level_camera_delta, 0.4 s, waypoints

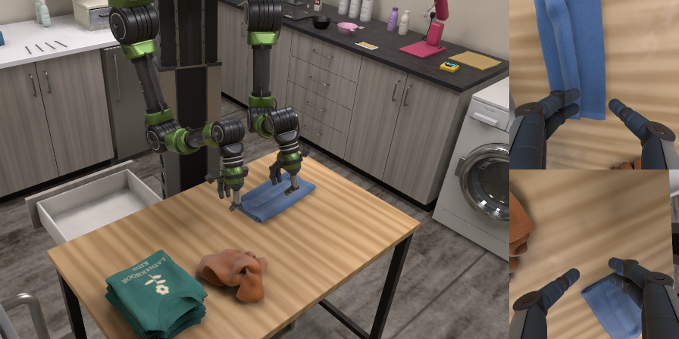R -35 912 1183, -10 98 18, -44 -21 87, 39, tips 0 -28 145, 12 28 147, -12 27 147. L 137 915 1279, -10 98 18, 58 21 -79, 39, tips 0 29 146, 12 -27 146, -12 -27 147. Base. Camera 1851, 3 56 83, 100 -5 0

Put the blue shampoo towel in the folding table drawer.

R500500500500500500499t500500500m500500500 L500500500500500500501t500500500i500500500m500500500 B500500619
